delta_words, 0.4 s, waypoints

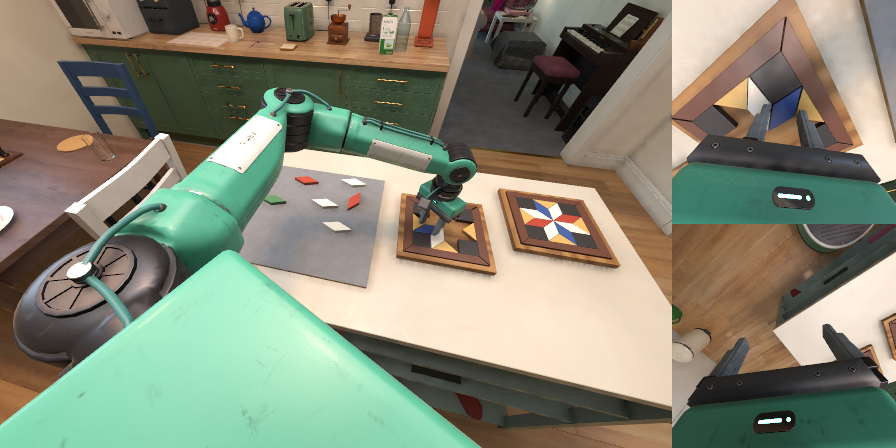R 609 271 -38, 0 100 0, -79 0 61, 110. L 262 539 456, 0 100 0, -54 0 84, 40. Base. Head 38 49. Camera 580, 0 76 65, 100 0 0

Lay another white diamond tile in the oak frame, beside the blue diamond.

R right 0 tipaway 0 L left 39 up 29 away 2 cw 5 open 4 B500500500 E500500
